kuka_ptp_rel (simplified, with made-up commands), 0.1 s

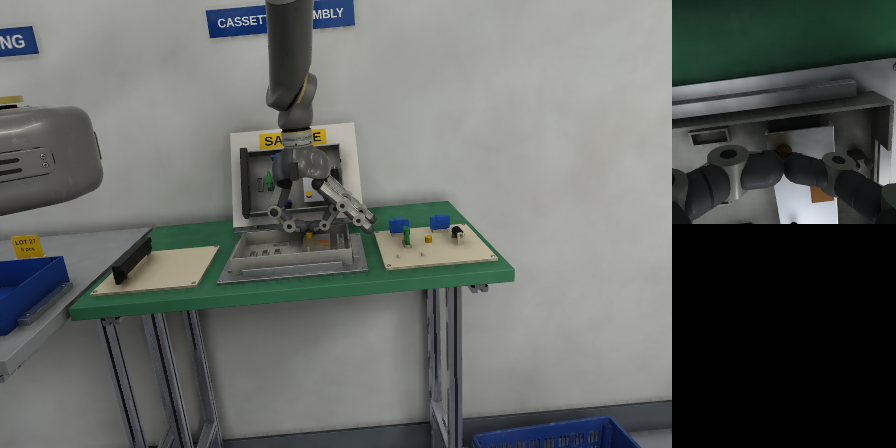R joints 8 61 38 100 134 -47 -56, 574 193 33, 1 -1 -100, 66 -75 2, 0, tips 0 -12 156, 30 124 157, 0 10 158, -30 124 157. Torso joints 854. Base. Camera 48 -560 338, 59 75 -31, 76 -64 -8

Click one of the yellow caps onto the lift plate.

PTP_REL {A1 -0.14, A2 0.33, A3 -0.18, A4 -0.17, A5 -0.26, A6 0.18, A7 0.08}
GRIP(5.8)
SET_middle({middle_x 0.0, middle_y 1.1, middle_z 0.7})
